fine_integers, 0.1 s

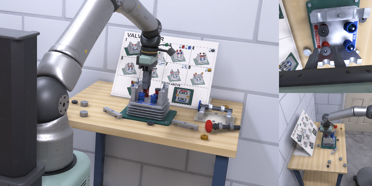R 674 -94 111, 0 0 -100, -100 0 0, 32. Camera -808 -461 545, 92 24 -29, 28 -96 8
67412,-9441,11057,-22202,22203,27,3237

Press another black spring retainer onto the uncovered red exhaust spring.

67411,-9441,12057,-22200,22204,18,3237
